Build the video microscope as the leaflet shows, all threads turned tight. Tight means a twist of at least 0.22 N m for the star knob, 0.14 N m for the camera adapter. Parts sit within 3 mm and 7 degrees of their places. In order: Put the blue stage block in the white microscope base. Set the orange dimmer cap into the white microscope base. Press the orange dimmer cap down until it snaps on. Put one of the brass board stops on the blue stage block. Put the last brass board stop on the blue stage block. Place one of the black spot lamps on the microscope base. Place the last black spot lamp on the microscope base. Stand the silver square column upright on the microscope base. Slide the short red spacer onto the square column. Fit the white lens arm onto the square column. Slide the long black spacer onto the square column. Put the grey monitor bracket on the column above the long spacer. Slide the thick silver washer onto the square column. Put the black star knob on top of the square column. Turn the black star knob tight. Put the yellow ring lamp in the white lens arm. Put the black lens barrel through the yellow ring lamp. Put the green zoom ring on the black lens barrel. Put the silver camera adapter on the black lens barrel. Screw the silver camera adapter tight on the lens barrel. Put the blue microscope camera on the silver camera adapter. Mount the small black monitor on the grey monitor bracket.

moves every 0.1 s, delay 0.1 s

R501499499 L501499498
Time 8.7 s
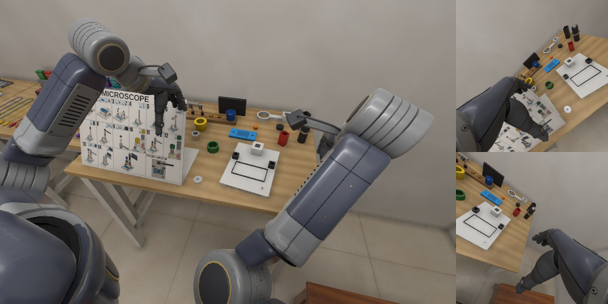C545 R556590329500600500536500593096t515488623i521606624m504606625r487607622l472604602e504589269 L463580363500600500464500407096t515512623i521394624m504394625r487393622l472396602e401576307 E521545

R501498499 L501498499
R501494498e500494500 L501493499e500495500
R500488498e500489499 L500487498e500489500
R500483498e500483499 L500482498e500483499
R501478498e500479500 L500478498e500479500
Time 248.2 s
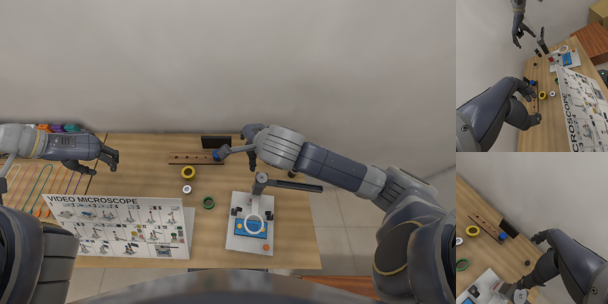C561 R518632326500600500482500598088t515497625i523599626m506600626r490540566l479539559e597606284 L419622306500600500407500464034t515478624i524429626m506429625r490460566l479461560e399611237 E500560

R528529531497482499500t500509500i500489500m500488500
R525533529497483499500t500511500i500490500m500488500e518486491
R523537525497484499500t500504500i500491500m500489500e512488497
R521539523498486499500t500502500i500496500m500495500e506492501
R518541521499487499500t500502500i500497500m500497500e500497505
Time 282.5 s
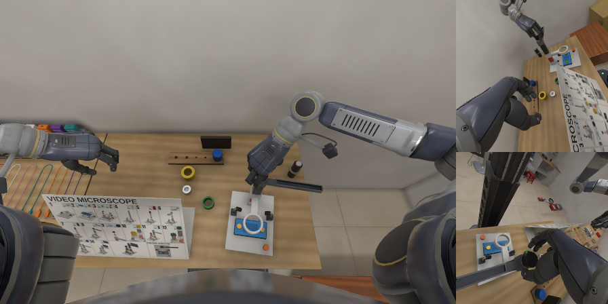C561 R528639309500600502430501428047t515516624i524578625m506578625r490541566l478539559e609578292 L419621306500600500407500464034t515478624i524429626m506429625r490460566l479461560e398611237 E500560

R500499499500446499500e458482539
R500500498500446499500t500505500i500495500m500495500e457481534
R501500498500446499500
R501499499500456499500t500505500i500495500m500495500
R501499499500478500500t500504500i500495500m500495500
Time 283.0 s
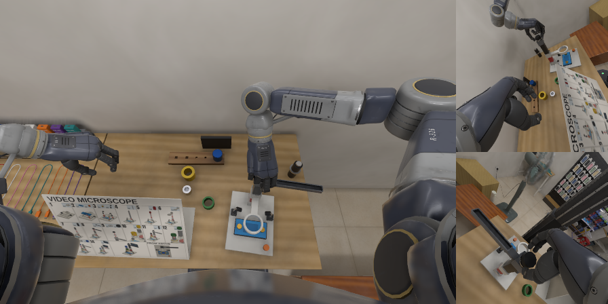C561 R528639309500600501526501403041t515519624i524574625m506574625r490541566l478539559e587570312 L419622306500600500407500464034t515478624i524429626m506429625r490460566l479461560e398611236 E500560

Rt500504500
Rt499500500i499500500m500499500
Rt500506499i499498500m500498499r500500499l501500499
Rt501513497i499494499m500495498r500500497l501500497
R500500499t502519495i499491498m500492497
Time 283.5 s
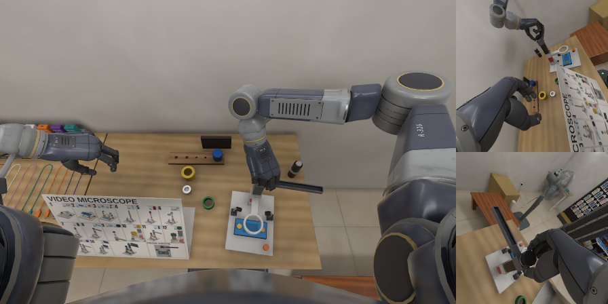C561 R528639309500600501544501410033t515522624i523570625m506570625r490541566l479539559e583569314 L419621306500600500407500464034t515478624i524429626m506429625r490460566l479461560e398611237 E500560

R500500499500512500500t501516496r500500497l501500497e507500497
R501500498500534501500i499491498m500492498r500500497l501500498
R502500498501549501500t502513497i499492498l501500498e536509479
R502500498500553501500t503512497i499493498m500493498r500500497l500500498
R502500499500554501500t503511498i499494499m500494499l500500498e541509468
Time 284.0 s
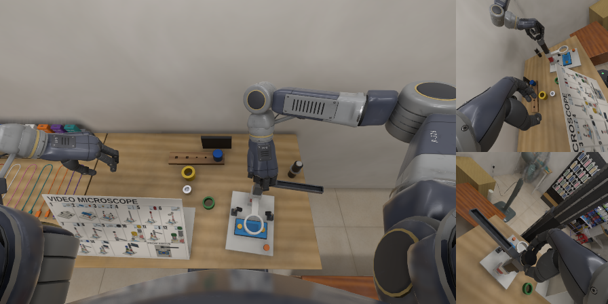C561 R528639309500600502502502400029t514525624i523568625m506568625r490540562l479539555e593571308 L419622306500600500407500464034t515478624i524429626m506429625r490460566l479461560e399611236 E500560

R501500499500555501500t503510498i500496499m500495499r500501497l500501498
R501500499500554501500t502509498m500496499r500501497e540506458
R500500499500554501500t502508499l500501499
R501500499500553501500t502507499i499497500m500497499r500501498l500501499e530500457
R501500498501551501500
